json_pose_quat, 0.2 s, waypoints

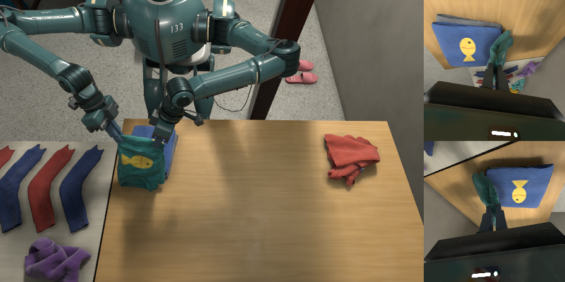R 482 -84 163, 34 35 -88, -94 6 -34, 7. L 492 37 164, 30 -38 -87, 94 -5 34, 7. Base. Camera 807 216 859, -43 -2 -90, -7 100 2
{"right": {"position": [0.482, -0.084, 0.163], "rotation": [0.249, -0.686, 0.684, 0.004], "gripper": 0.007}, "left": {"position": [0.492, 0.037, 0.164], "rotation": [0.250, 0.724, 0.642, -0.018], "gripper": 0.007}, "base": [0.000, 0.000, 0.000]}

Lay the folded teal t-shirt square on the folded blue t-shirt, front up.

{"right": {"position": [0.455, -0.084, 0.153], "rotation": [0.249, -0.685, 0.684, 0.004], "gripper": 0.004}, "left": {"position": [0.466, 0.036, 0.153], "rotation": [0.250, 0.725, 0.642, -0.016], "gripper": 0.006}}
